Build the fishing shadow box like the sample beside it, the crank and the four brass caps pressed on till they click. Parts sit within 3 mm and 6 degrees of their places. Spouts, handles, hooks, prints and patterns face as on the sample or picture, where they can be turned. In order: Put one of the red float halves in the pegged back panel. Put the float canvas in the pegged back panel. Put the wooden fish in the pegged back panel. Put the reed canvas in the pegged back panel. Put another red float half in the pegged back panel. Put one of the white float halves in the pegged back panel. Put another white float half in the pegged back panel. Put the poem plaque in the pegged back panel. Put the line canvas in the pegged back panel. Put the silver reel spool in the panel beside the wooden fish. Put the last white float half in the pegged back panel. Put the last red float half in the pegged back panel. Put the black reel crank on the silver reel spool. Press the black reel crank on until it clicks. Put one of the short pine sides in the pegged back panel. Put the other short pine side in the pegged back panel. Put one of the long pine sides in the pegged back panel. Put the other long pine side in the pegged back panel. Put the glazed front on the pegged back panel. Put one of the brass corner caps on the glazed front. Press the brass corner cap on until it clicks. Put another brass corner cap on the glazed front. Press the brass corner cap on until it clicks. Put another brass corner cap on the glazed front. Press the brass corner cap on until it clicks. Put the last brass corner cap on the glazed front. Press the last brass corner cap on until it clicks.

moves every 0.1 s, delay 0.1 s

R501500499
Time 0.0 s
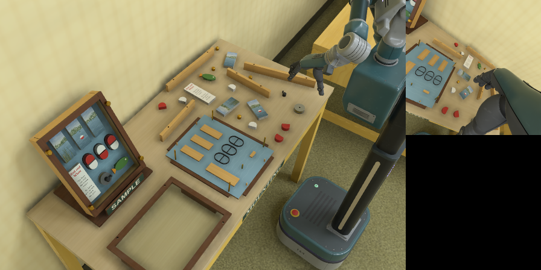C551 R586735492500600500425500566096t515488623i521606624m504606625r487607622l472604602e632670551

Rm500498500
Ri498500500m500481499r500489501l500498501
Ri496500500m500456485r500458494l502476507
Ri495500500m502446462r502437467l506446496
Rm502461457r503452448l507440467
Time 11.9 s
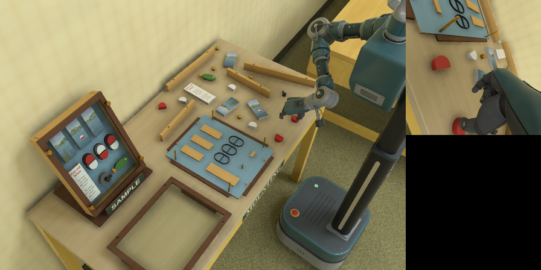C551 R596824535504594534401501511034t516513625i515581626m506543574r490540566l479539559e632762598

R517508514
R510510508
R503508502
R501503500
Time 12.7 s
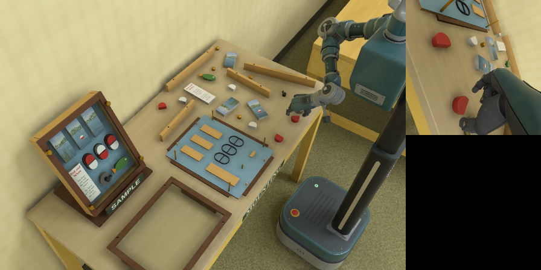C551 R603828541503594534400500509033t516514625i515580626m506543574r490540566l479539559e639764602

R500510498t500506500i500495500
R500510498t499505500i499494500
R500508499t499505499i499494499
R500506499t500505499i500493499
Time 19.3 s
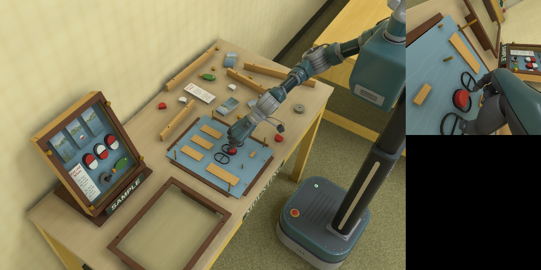C551 R535823504473594523433499426044t515506624i515587626m506544571r490541563l479539557e620773571

R529494560492513491500r500500502l500500502e530500549
R530498561490515491500e536501547
R529500561489516491500
R529501561489515491500r500499501l500500501
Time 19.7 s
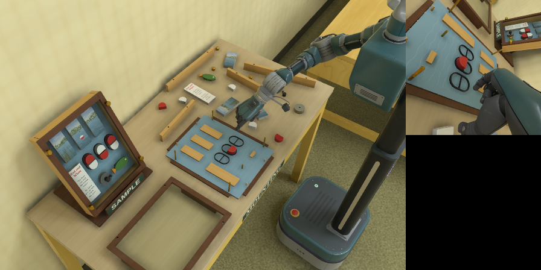C551 R547822528488598514419498441045t515505624i515588626m506543574r490541565l479539559e634773590

R529502560490514492500
R527504555491512494500
R524507549493510495500
R517513535495507497500
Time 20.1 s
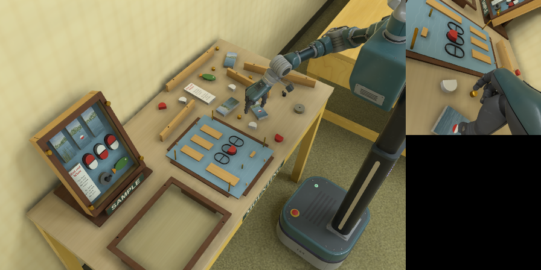C551 R559823550498600502410499456045t515505624i515588626m506543574r490540566l478539560e651772602

R511517521
R505513508499501499500
hold
hold
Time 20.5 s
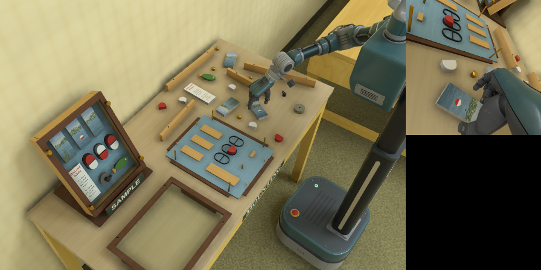C551 R562828556500600499409500459045t515505624i515588626m506543574r490540566l478539560e656773604

R500500498
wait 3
R499500498
hold
hold
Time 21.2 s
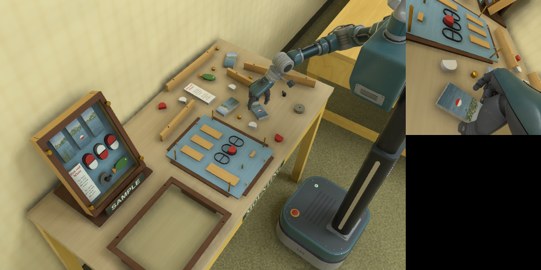C551 R562828556500600499409500459045t515505624i515588626m506543574r490540566l478539560e656773604

hold
R500503499t500503500i500498500
R500506499501500500500t500505500i500496500
R500509498i500496500
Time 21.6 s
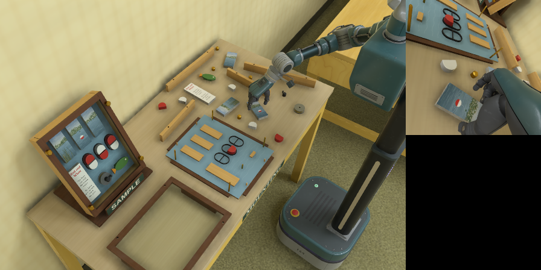C551 R561829556500600500409500459042t515508624i515586626m506543574r490540566l478539560e656773603

R500510498t500504500i500496500
R501509499t500504500i500495500
R501506499t500504500i500495500
R500503499t500503500i500495500
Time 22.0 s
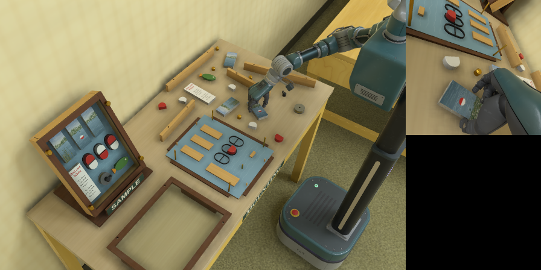C551 R562833556500600500409500459034t515513624i515580626m506543574r490540566l478539560e656774602

R500502499t500503500i500495500
R500501499t500504500i500495500
Rt501500500i500498500
Rt501507499i501493499m500500499r500500499l501500499
Rt501513498i502486497m500500497r500500497l501500497
Rt501517497i502483496
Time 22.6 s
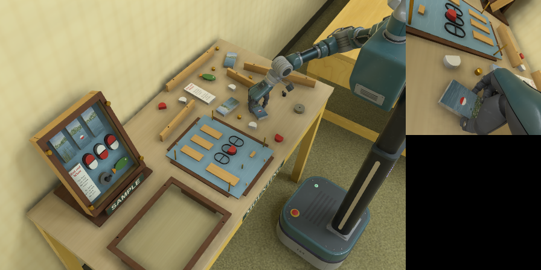C551 R561833556500600500409500459030t515515624i515576625m506543573r490540565l479539559e656775602

R500495499i502484497m500500497r500500497l501500497
R500485499t501519497i502483497m500500497r500500497
R500473499m500500497r500500497l500500498e497488509
R500464499t501518497m500500497r500500497l500500498
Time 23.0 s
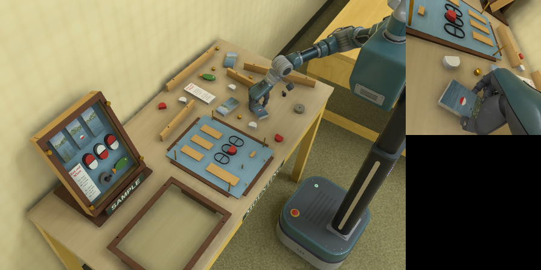C551 R561830556500600500409500459029t515516624i516575625m506543569r490540561l479539555e656773604

R500461498
R500461498m500500497r500501498l500501498
R500465498
R500471499m500500497r499501498l500501498
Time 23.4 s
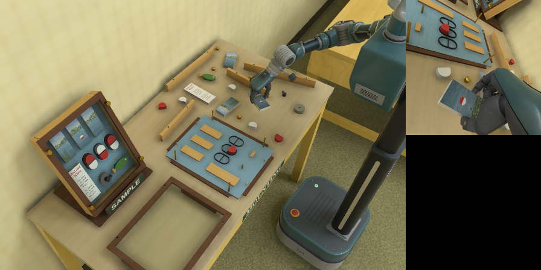C551 R561815556500600500409500459028t515516624i516575625m506543566r491540558l479540553e654767607

R500481499
R501491499
R501498498m500502499r500502499l500501499
hold
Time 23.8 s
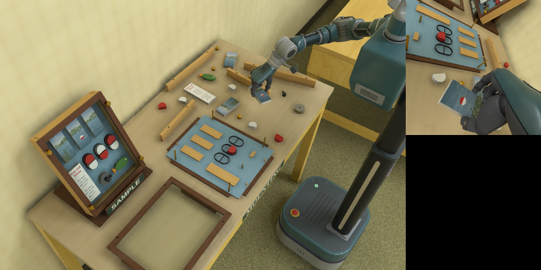C551 R562808556500600500409500459029t515516624i516575625m506544563r490541557l478541551e653765608

hold
B496500503
B483499512
B468498523
B457497530
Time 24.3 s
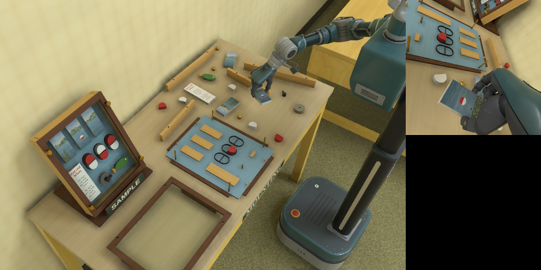C551 R563809552500600500410500457029t515516624i516575625m506545563r490543556l478542551e655765605

B458497528
R500500499 B470498519
B488502508
B500513501
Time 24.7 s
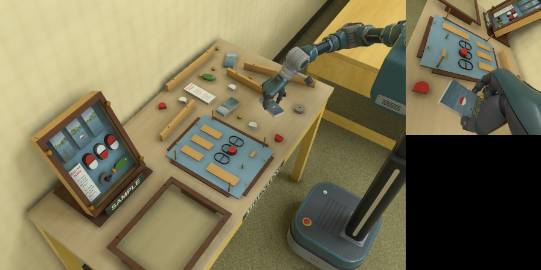C551 R573808535500600500413500451029t515516624i516575625m506545563r490543556l478542551e659765596

B504528499
B503543499
B501552500
B499553500
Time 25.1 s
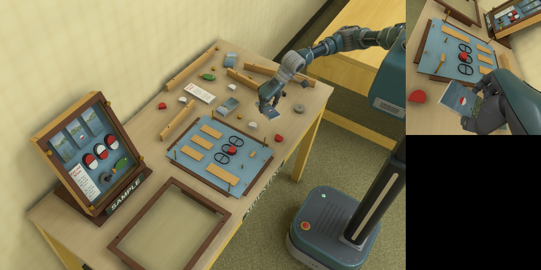C551 R564809528500600500413500451029t515516624i516575625m506545563r490543556l478542551e649765585

Rt502518497 B499546500
B499531500
B500513500
B504500503
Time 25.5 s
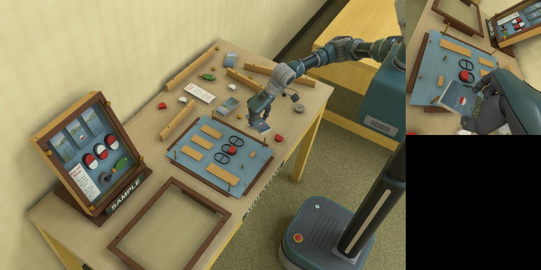C551 R554809512500600501413501451029t515516624i516575625m506545563r490543556l478542551e642765573

B511495508
B520495515
B529495522
B537495527
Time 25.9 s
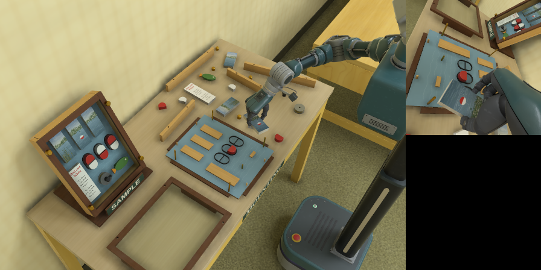C551 R551808515500600500414500449029t515516624i516575625m506545563r490543556l478542551e634765578

B544495532
B549494535
B552493538
B554492540
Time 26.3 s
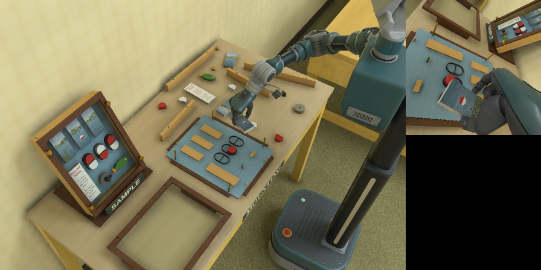C551 R533808517500600500419500441029t515516624i516575625m506545563r490543556l478542551e609765588

B555493541
B556493541
B554493539
B551493537
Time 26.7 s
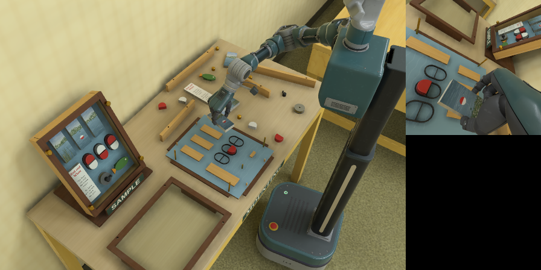C551 R512808517500600500426500433029t515516624i516575625m506545563r490543556l478542551e579765596

B546493534
B540494530
B533495525
B525496519
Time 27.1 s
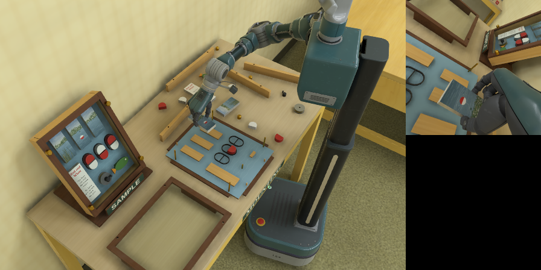C551 R495809515500600500433500426029t515516624i516575625m506545563r490543556l478542551e556765600

B517497513
B509498507
hold
hold
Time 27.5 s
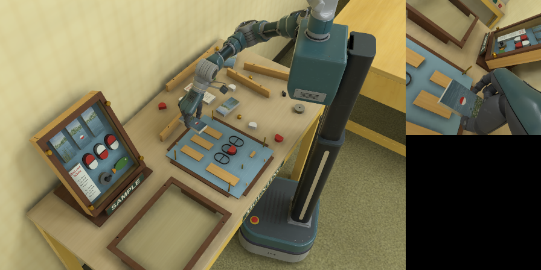C551 R489808514500600500435500424029t515516624i516575625m506545563r490543556l478542551e550765601

hold
hold
hold
hold
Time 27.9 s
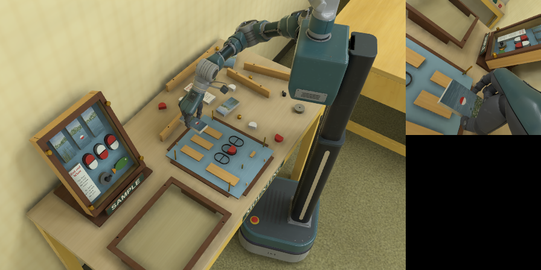C551 R490808514500600500435500424029t515516624i516575625m506545563r490543556l478542551e550765601

hold
hold
R503494498
R506490495
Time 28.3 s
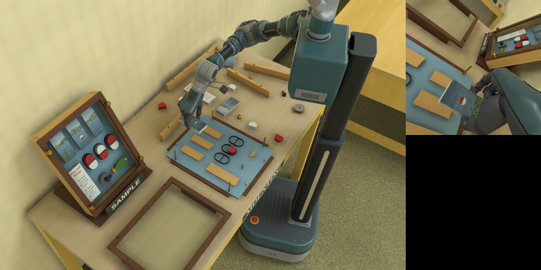C551 R490808514500600500435500424029t515516624i516575625m506545563r490543556l478542551e550765601

R514493489500499500500
R521503484500497500500
R522520484501496500500
R517534488501495500500t503518497i501482496
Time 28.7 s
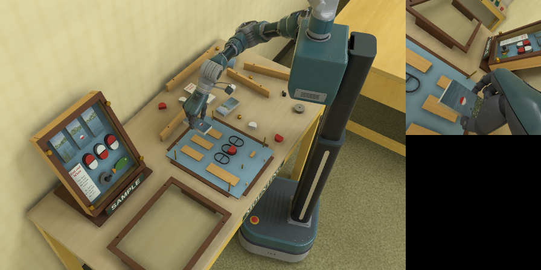C551 R496809509500600500438500422029t515516624i516575625m506545563r490543556l478542551e550767600

R510541493500496500500
R505538496500496500500
R502530498
R501523498
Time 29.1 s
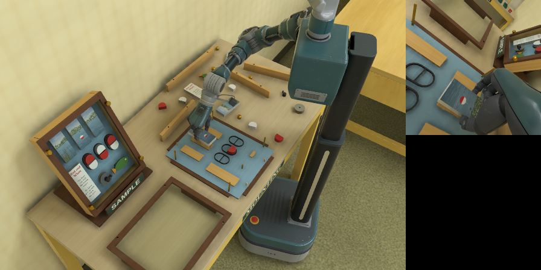C551 R499824508500600501442501419030t517516624i514575625m506545563r490543556l478542551e554773598

R500513499t500518497
hold
R501500500500500501500
hold
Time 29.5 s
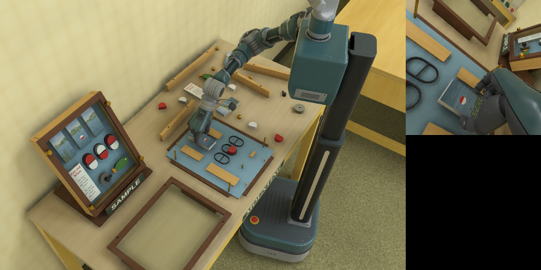C551 R499827508500600500442500419030t517516624i514575625m506545563r490543556l478542551e555774597

hold
R500501499500497500500t499518497
R499503499500495501500
R499507499
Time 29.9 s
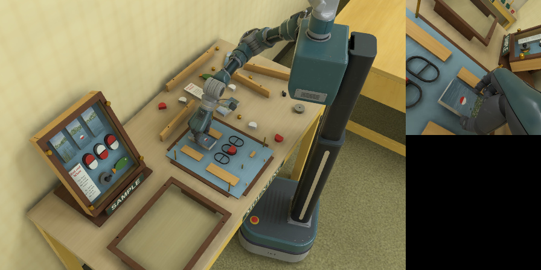C551 R498828508499600500445500417029t515516624i514575625m506545563r490543556l478542551e555773597

R501510499
R502510499
R501508499
R501508499
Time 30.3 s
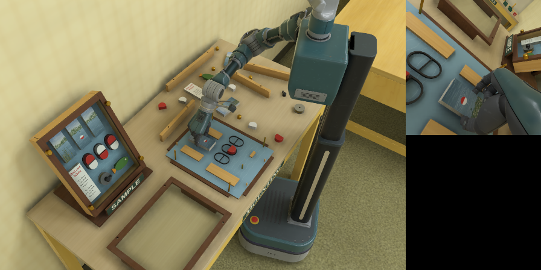C551 R498831508498600500445499416029t515516624i514575625m506545563r490543556l478542551e555774597

R501509499
R501508499
hold
hold
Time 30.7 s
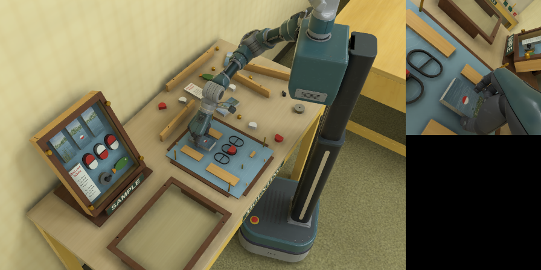C551 R498832508498600500446499416030t515515624i514574625m506545563r490543556l478542551e556775596

R501502499
R501499499500500500500
hold
R502499498
R502501498
R501503498
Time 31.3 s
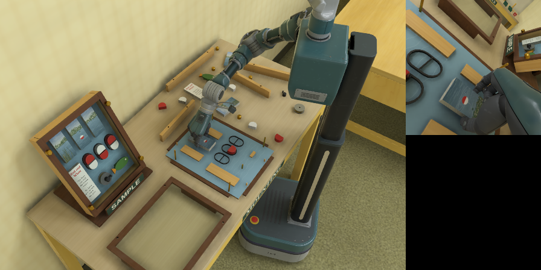C551 R499832508498600500446499416030t515515624i514574625m506545563r490543556l478542551e556775597

R501505499
R501507499
R501509499t500518497
R501511499
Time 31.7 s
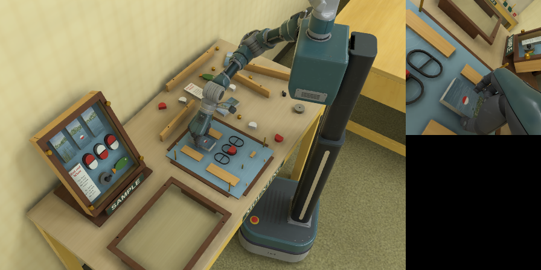C551 R498832507498600500446499416030t515515624i514574625m506545563r490543556l478542551e556775596

hold
Rt502519497
hold
hold
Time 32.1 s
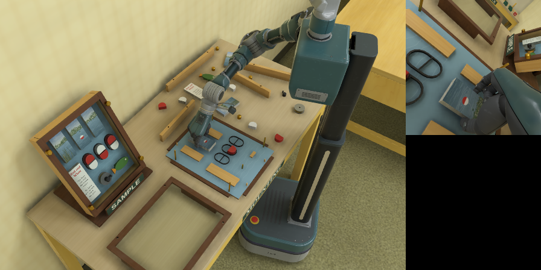C551 R498832507498600500446499416031t515514624i514573625m506545563r490543556l478542551e555775596

R502508500t500510499i501492499
R502506500t499500500i500500501
R501504500t500499500i500501500
R501502500t500499500i500502500
R501500500t500498500i500503500
R501497499t500497500i500503500
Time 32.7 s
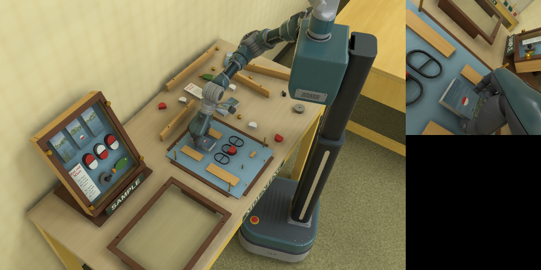C551 R498832507498600500446499416033t515512624i514575625m506545563r490543556l478542551e555775596

R501490499t500494500i500510500m500499504r500500503l500499503
R503482500t500497501m500498507r500499504e496492506
R511478505498500501500t500500501i501505501m500498507r500497504l501498506
R520479510496500502500m500500506r500498505
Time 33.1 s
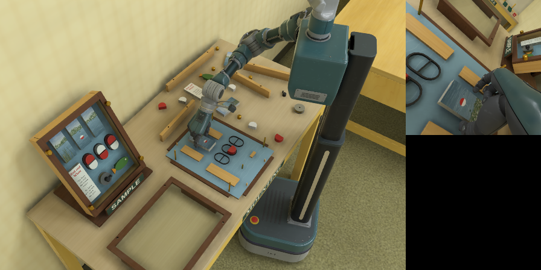C551 R499828507498600500446499416042t515507624i514584625m506544568r490542559l478541554e555773599

R528487514494500503500t500502500m500500505r500499505l500500503
R530497514494500503500r500501503l500500502
R524505510496500501500r500500502
R514508505498500500500r500500502
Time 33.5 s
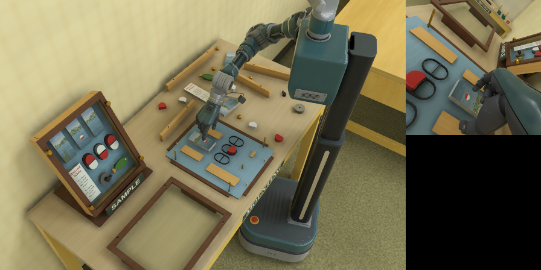C551 R509824513494600492446490417040t515509624i515584626m506543574r490540564l478540558e567773608

R506506501l500500501
hold
hold
hold
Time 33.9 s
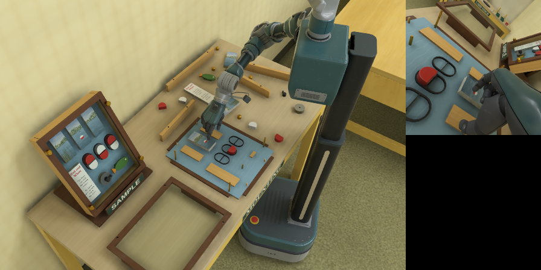C551 R512826514495599491446490417039t515509624i515584626m506543574r490540566l478540559e568773608

R501502500
R501504500
R502506500
R502506499
R501506499
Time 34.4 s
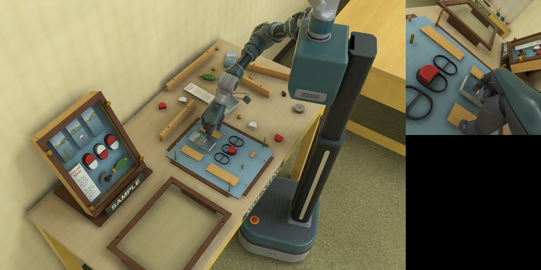C551 R512827514495599491446490417039t515509624i515584626m506543574r490540566l478540559e569774608

R500506499
R500506499
R501508500
R500509500i499501499
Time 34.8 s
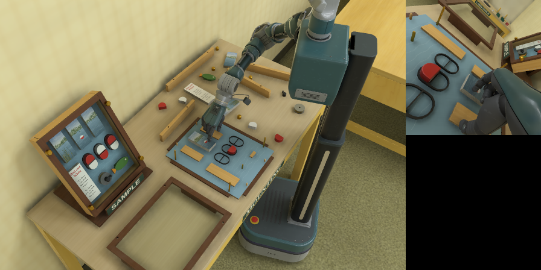C551 R512829514494599490446489417039t515509624i515584626m506543574r490540566l478540559e569774608

R501509500
R501510500
R501510500
Ri500500501
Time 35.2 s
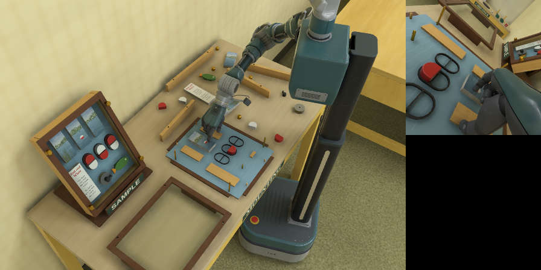C551 R512830514493599490446488417040t514509624i515584624m506543574r490540566l478540559e570774608

R500500500501500499500
hold
Rt501500500
hold
hold
